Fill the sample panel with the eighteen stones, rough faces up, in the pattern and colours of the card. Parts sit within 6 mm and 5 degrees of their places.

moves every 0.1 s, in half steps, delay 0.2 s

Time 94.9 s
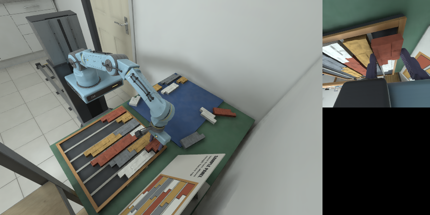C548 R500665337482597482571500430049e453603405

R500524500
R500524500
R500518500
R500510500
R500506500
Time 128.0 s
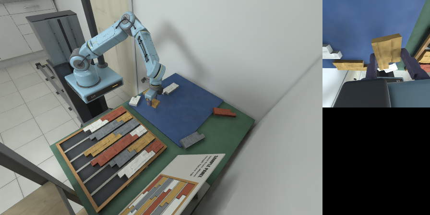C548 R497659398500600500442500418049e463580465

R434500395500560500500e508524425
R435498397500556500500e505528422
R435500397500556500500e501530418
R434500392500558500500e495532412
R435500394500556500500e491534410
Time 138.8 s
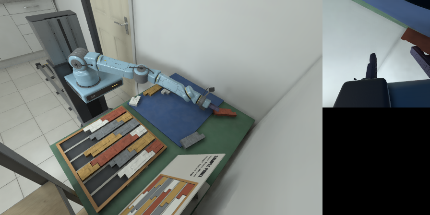C548 R594658387584511446540555573070e478643448

R460512510500500508500e501550584
R451510515498500510500
R445510517500502511500
R441510516500502511500
R437512517501502513500
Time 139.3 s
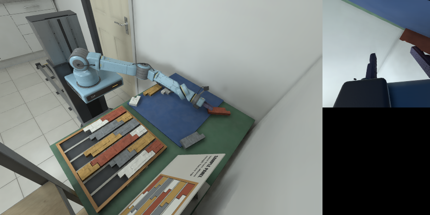C548 R583658390582516446539554575071e478652469

R437512517501500513500
R438512519502500514500
R437512517504502513500
R437514517504502513500
R438514516502500514500
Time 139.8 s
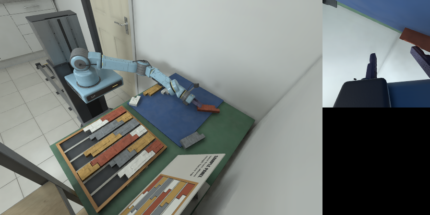C548 R567658395580523445536553576071e475656486

R438512516502502514500
R436514516502502514500
R437514517502502514500e487504539
R436514516502502514500e487504536
R436514516502500514500e487502533
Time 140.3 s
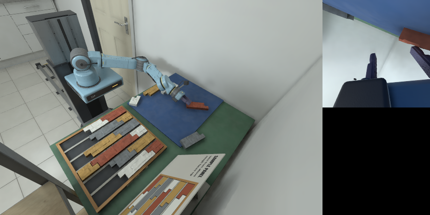C548 R550659399578532445534552579070e472656497

R438514516502500514500e487498533
R450514513501502513500e490498525
R461510508501502513500e493494520
R479490503502500514500e502468509
R491470502502498517500e510440499
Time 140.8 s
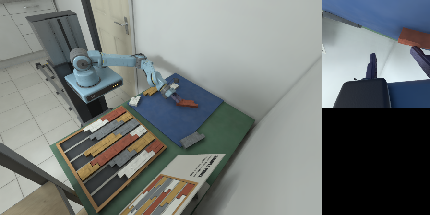C548 R536659403575539446533550580071e469654505

R498464510495484524500e509450498
R499478520484468530500
R499488528477454537500
R498488537474444543500
R497492541472438547500
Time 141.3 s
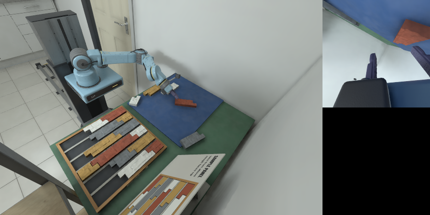C548 R535653407574552457502562579072e471644504

R495498542471436548500
R494506541471436548500
R494510538474440546500
R494512532477448540500e502472493
R497512527482456533500e502482493
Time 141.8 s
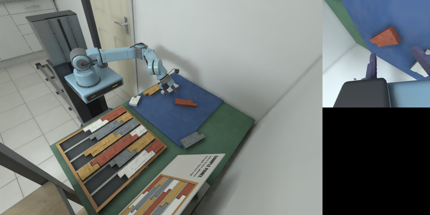C548 R534654417564575480436565541072e472631502

R509514519490448528500e507460472
R519514512499440523500e514446447
R522516507502434523500e514446433
R522514509500428524500e512448427
R518514508496426525500e509460430
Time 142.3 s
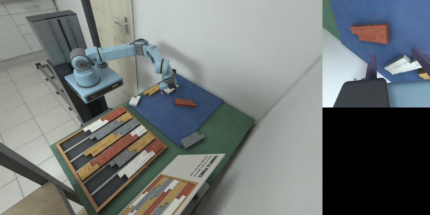C548 R537658422547588503412548495072e475621492

R517516506492426524500e509470430
R518516505488426522500e506484438
R517514501485426519500e507492439
R517514501484428518500e504500448
R517510501482432513500e505506458
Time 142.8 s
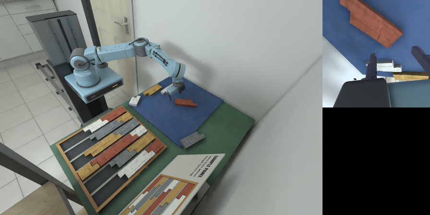C548 R542662424518597518430526434072e477614474

R511506500488458508500
R503502500496486504500
hold
hold
hold
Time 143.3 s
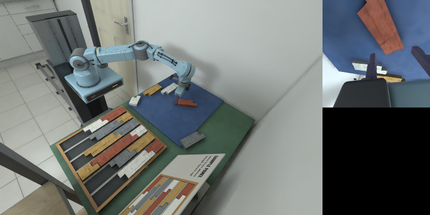C548 R544663424506599513454514412072e477615468

hold
R510504499491470502500
R518506499481442506500
R521508500480440505500
R518506499484452504500
R514510498490474501500
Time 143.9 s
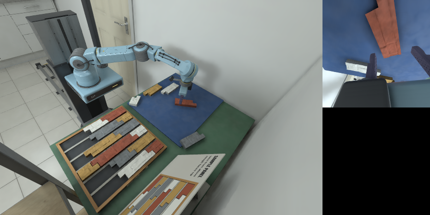C548 R547664424500600504484504401072e478616465

R510512499497492500500
R504508502
R500504500
hold
hold
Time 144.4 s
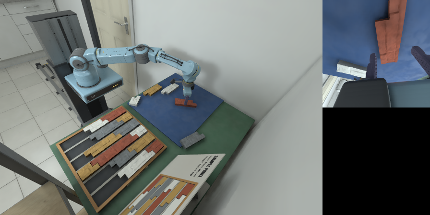C548 R549666423499600500496500400072e478618463

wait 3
Re497488497
Re495474491
Re495476491
Re495476488
Re495480488
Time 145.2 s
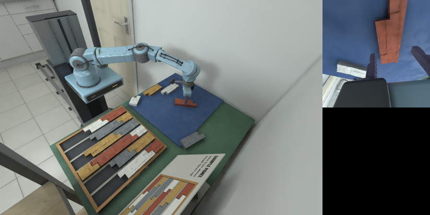C548 R549666424499600500496500400072e477614462

R501498499e493482487
Re493482487
Re492480485
Re492482485
Re492484485
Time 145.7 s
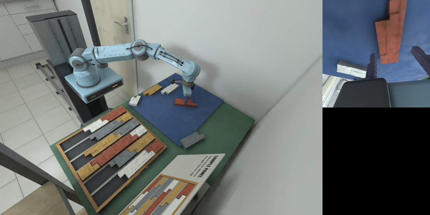C548 R549666423499600500496500400072e476608458

Re494486484
Re493488487
Re494488484
Re492488483
Re492488480
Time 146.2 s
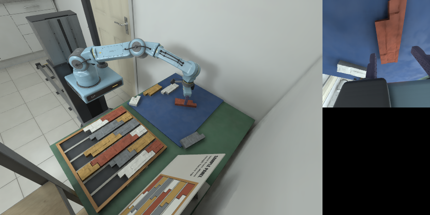C548 R549666424499600500496500400072e474605454

Re492490483
Re494492484
hold
hold
R506502497499504499488
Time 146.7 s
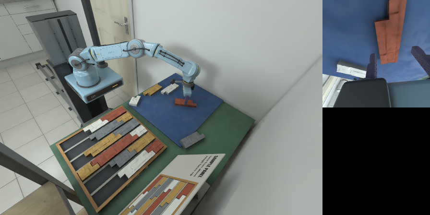C548 R549666424499600500496500400072e473603449

R510506493499508499500
R510514493500510500500
R509522495500508500500
R504524499
R501524499
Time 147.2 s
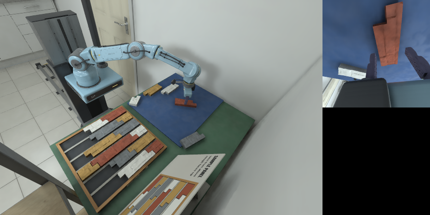C548 R551668423500600500490500401060e474607448

R500518500
R500512500
hold
R500502500
hold
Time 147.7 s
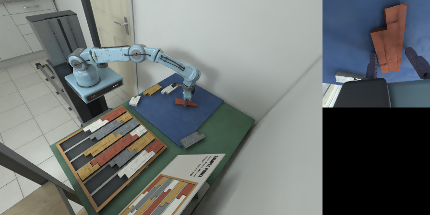C548 R551673422500600500489500401060e475609448

hold
R500500500500500500483
hold
hold
hold
hold
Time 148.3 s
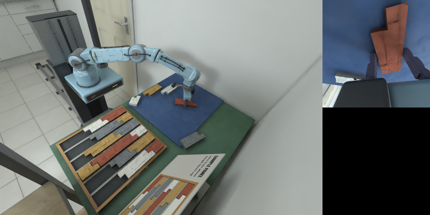C548 R551673422500600500489500401050e475609448

hold
R500496500
R500484500500500500490
R499466499
R491444490500496500500
R478432476500492500500
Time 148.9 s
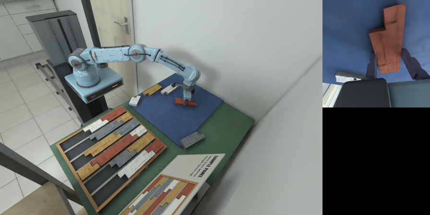C548 R551671422500600500489500401049e474608448

R455446451500488500500
R434470428500486500500
R423488413500486500500
R420494413500484500500
R423498416499482501500
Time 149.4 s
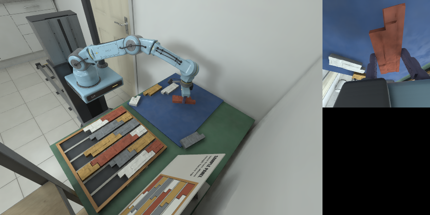C548 R540659410500600500499500400049e466590443

R422500414499482501500
R423500413500482500500
R422498412500480500500
R422498414500480500500e465480456
R420498413499480501500e464484455
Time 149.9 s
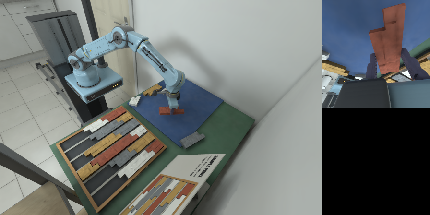C548 R519659386500600500516500401049e456579430

R423500413499480501500e463488450
R422498412500480500500e461490446
R423498416500480500500
R422500414500480500500
R423500416500480500500
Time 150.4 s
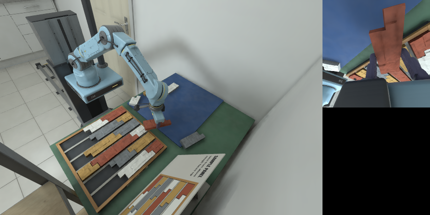C548 R498658362500600500535500406049e445576416

R423500413500480500500
R423500413500482500500
R423500413500482500500
R420498413500482500500
R420498413500482500500
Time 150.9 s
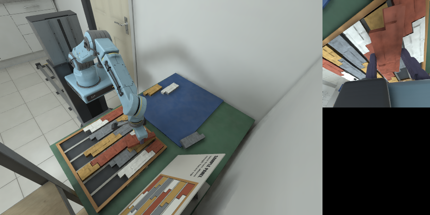C548 R477659339500600500551500414049e434579400

R420500413500482500500
R422500414500484500500
R423500413500484500500
R425504415499486499500
R438514432499488499500
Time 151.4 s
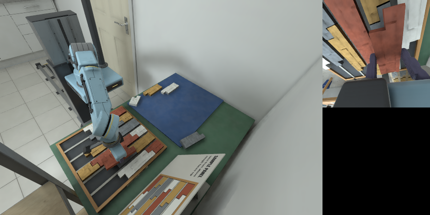C548 R456659315500600500565500424049e421589385

R453524448499490501500
R474528472
R492526491
R499516499
hold
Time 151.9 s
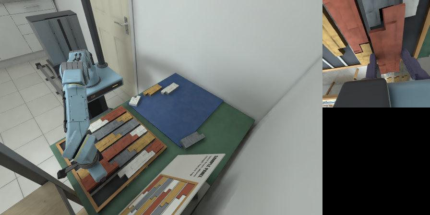C548 R443664301500600500571500430049e415600376

hold
hold
hold
R501504501501500499500
R503510503
R501518504
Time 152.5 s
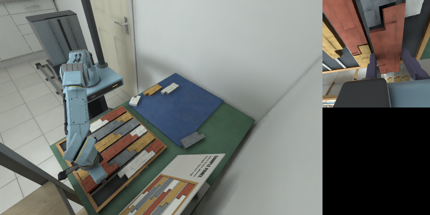C548 R443665301500600500571500430049e415601376

R500524503
R499524501
R500518500
R500510500
R500506500
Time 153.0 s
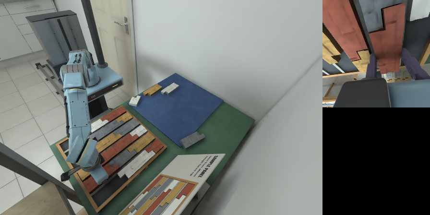C548 R444671301500600500571500430049e415602376

hold
hold
R500502500500500500515
R500502500500500500511
hold
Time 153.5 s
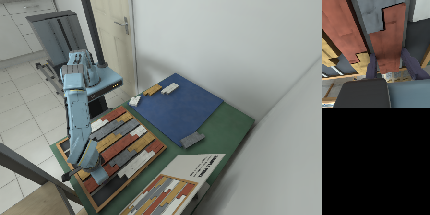C548 R444672301501600500571500430050e415602376

hold
R500492500
R500476500
R513456505499498499500
R533444513496498496500e517466522
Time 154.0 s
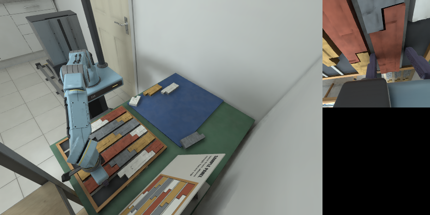C548 R444670301500600500571500430060e415601376

R563452524493498493500
R593472537489496488500
R610492543488494487500
R614496545486494485500
R617498545485494484500
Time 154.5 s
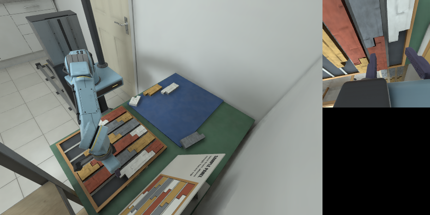C548 R463660309509599493573489433060e423592384

R614498545485494484500
R615500546484494482500
R613498543484494482500
R614498545485494481500
R616500543485494481500
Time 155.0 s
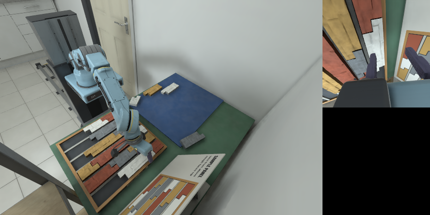C548 R494660321525595480573468440060e434588394

R614498545485494481500
R614496545485494481500
R614498545487494482500
R617500545487494482500
R615498546487494482500e556544538
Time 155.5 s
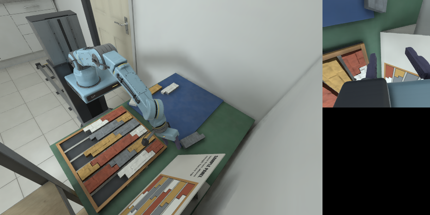C548 R525659334542586470569448449060e446592402

R614498545488496484500
R603508541489496485500
R578524532492496488500
R550530519495498491500
R524532508
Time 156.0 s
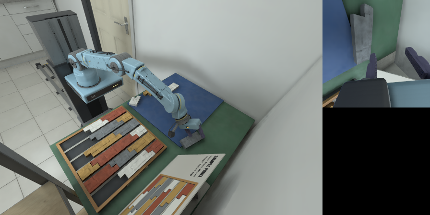C548 R553661345554576464563435458060e460608410

R506524500
R500512500
hold
hold
R499500499
